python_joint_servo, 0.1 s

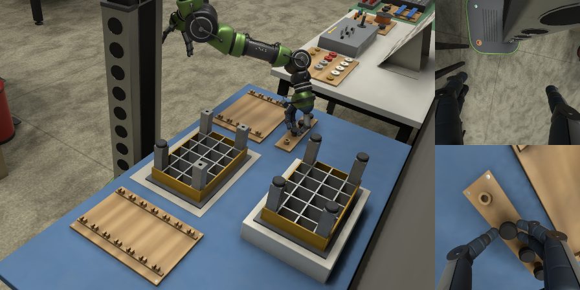R joints -23 20 59 -39 -64 -104, 587 -75 38, 0 0 -100, -77 64 0, 30, tips 0 -24 146, 12 23 147, -12 23 147. L joints 3 -62 122 -4 -106 -5, -48 224 78, -10 0 -99, -99 5 10, 126, tips 0 75 145, 12 -74 147, -12 -74 147. Torso joints 788. Base. Camera 719 -1307 822, -26 76 -60, 92 39 9
right.servo_j([-0.399, 0.342, 1.030, -0.689, -1.111, -1.815])
right.gripper.move(0.030)
right.move_thumb(0.000, -0.024, 0.146)
right.move_index(0.012, 0.023, 0.147)
right.move_middle(-0.012, 0.023, 0.147)
left.servo_j([0.045, -1.080, 2.126, -0.071, -1.844, -0.091])
left.gripper.move(0.126)
left.move_thumb(0.000, 0.075, 0.145)
left.move_index(0.012, -0.074, 0.147)
left.move_middle(-0.012, -0.074, 0.147)
torso.move(0.788)
base.move(0.000, 0.000, 0.000)

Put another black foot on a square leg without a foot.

right.gripper.move(0.010)
right.move_thumb(0.000, -0.019, 0.146)
right.move_index(0.012, 0.018, 0.147)
right.move_middle(-0.012, 0.019, 0.147)
